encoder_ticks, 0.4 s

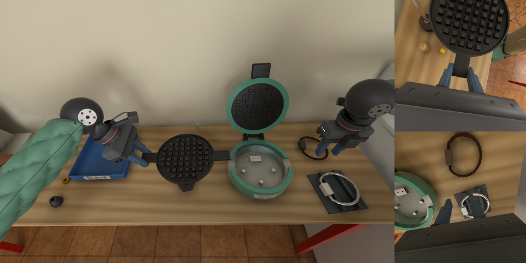R joints 106 43 -93 127 103 -90 -97, 576 -94 111, 1 0 -100, 0 -100 0, 40. L joints 121 90 -106 120 121 -88 123, 551 472 145, 0 -47 -88, -100 0 0, 32. Torso joints 454. Camera 243 274 601, 67 6 -74, 1 -100 -7
3255,2543,993,3493,3225,1028,946,40,3428,3070,844,3409,3429,1046,3447,32,454

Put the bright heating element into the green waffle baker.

3249,2554,998,3600,3227,1051,965,40,3428,3071,844,3407,3434,1048,3445,22,453
